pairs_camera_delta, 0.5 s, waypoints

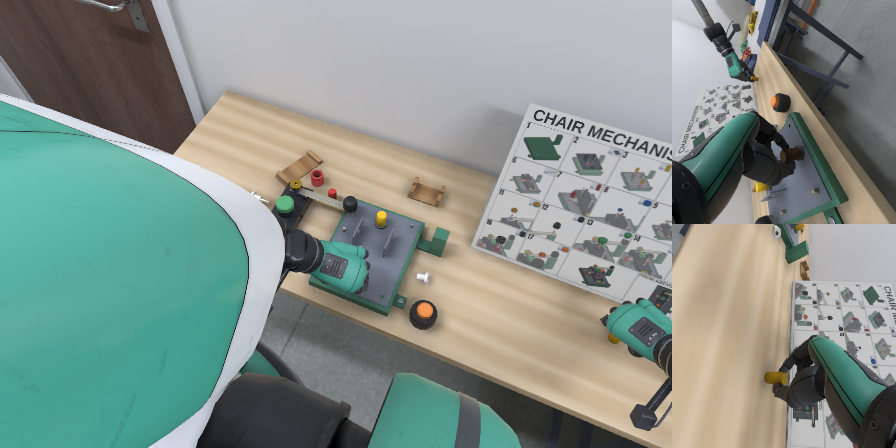R 501 192 834, 39 24 89, -59 -68 44, 7, tips 15 31 124, 16 61 125, 7 45 63, -10 42 56, -22 41 51. L 29 98 873, 20 12 97, -91 -34 23, 7, tips 15 -30 124, 16 -61 125, 7 -45 63, -10 -42 56, -22 -41 51. Base. Camera 1664, -1 -54 -84

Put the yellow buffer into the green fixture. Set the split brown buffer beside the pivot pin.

R: position x=-51 y=-41 z=-45 rotation rx=+0.1 ry=+0.2 rz=-0.4 grip=-7 thumb thumb_x=+1 thumb_y=+11 thumb_z=-3 index index_x=+2 index_y=-10 index_z=-3 middle middle_x=+0 middle_y=+0 middle_z=+0 ring ring_x=+0 ring_y=+1 ring_z=-1 little little_x=+0 little_y=+0 little_z=+0 | L: position x=-40 y=-47 z=-17 rotation rx=-0.1 ry=-0.2 rz=+0.1 grip=-7 thumb thumb_x=+1 thumb_y=-10 thumb_z=-3 index index_x=+2 index_y=+11 index_z=-3 middle middle_x=+0 middle_y=+0 middle_z=+0 ring ring_x=+0 ring_y=-2 ring_z=-1 little little_x=+0 little_y=-1 little_z=+0 | base forward=+0 left=+0 turn_left=+0.0
